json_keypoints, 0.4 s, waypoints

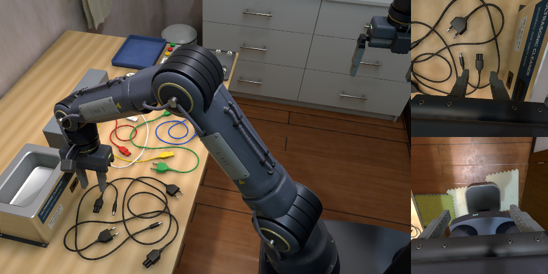R 376 22 1224, 0 0 -100, 0 -100 0, 110. L 145 663 972, -14 0 -99, 3 100 0, 38. Camera -342 304 1712, 68 11 -73, 16 -99 0
{"right": {"points": [376.4, 22.4, 1344.1, 376.2, 87.2, 1224.0, 376.2, -42.8, 1224.2]}, "left": {"points": [161.6, 662.6, 1090.5, 146.1, 691.9, 971.6, 144.3, 634.3, 971.6]}}

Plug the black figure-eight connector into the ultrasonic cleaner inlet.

{"right": {"points": [376.1, 21.9, 1344.2, 376.0, 86.8, 1224.1, 376.0, -43.2, 1224.3]}, "left": {"points": [161.2, 665.2, 1021.5, 143.1, 693.0, 902.7, 146.3, 635.5, 902.7]}}
